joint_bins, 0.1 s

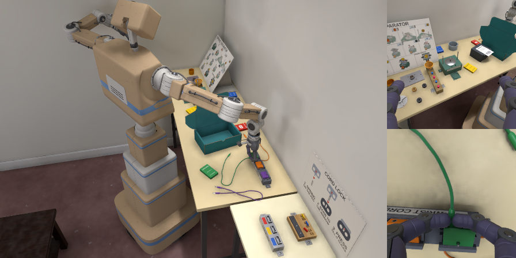R joints 69 74 -96 80 -63 -1 33, 298 -560 29, 0 0 -100, 46 89 0, 1, tips 0 -9 128, 0 8 129. L joints 77 116 -64 113 -46 58 159, 285 419 396, 47 -75 -46, -82 -57 8, 126, tips 0 75 146, 0 -74 147. Torso joints 575. Base. Camera -647 -1243 1159, 49 60 -63, 76 -65 -3

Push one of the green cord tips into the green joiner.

128 128 128 128 128 128 128 0 128 122 133 128 138 136 128 128 128 128 128 128 128 255 128 128 128 128 128 128 128 128 128 128
